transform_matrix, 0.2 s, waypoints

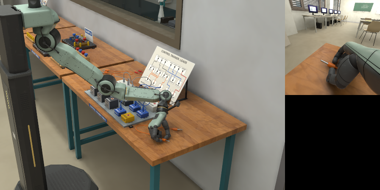R 491 -535 0, 1 -54 -84, -98 -15 9, 9, tips 23 37 128, 24 77 131, 8 53 90, -13 49 80. Base. Camera -472 -1844 1078, 48 76 -44, 85 -53 1
matrix: 0.177 -0.984 0.007 0.491 -0.830 -0.153 -0.537 -0.535 0.530 0.090 -0.844 0.000; gripper: 0.009; thumb: 0.023 0.037 0.128; index: 0.024 0.077 0.131; middle: 0.008 0.053 0.090; ring: -0.013 0.049 0.080
base: 0.000 0.000 0.000

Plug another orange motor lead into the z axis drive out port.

matrix: 0.186 -0.982 0.012 0.490 -0.829 -0.164 -0.535 -0.535 0.527 0.089 -0.845 -0.003; gripper: 0.005; thumb: 0.022 0.040 0.128; index: 0.024 0.072 0.131; middle: 0.009 0.053 0.090
base: -0.001 0.000 0.000
